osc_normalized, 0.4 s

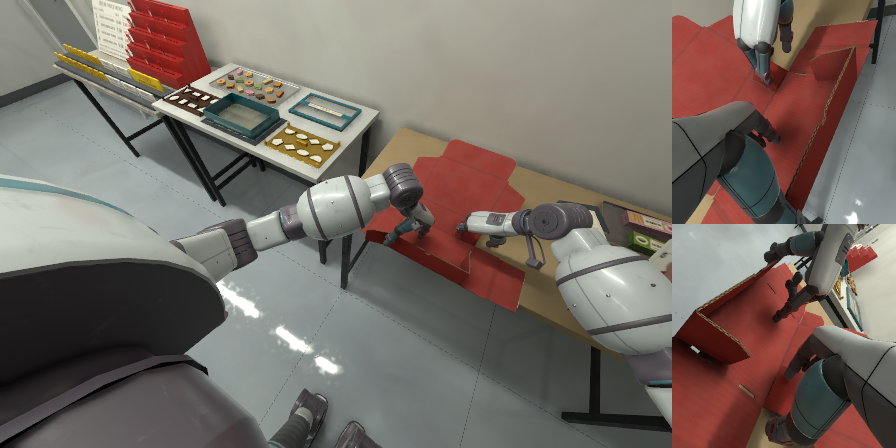R 721 -117 51, 34 -11 -93, 5 99 -10, 41, tips 21 17 153, 21 101 155, 8 54 93. L 613 73 36, -18 15 -97, -77 59 23, 79, tips 23 9 151, 22 -126 154, 8 -54 93. Base. Camera 132 38 720, 49 30 -82, 52 -85 0

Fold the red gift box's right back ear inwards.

[-0.151, -0.359, 0.173, 0.019, -0.036, 0.015, 0.33, 0.000, 0.000, 0.000, -0.004, -0.011, 0.000, 0.000, 0.000, 0.000, 0.000, -0.001, -0.004, 0.000, 0.000, 0.000, -0.07, 0.000, 0.000, 0.000, 0.000, 0.000, 0.000, 0.000, 0.000, 0.000, 0.000, 0.000, 0.000]
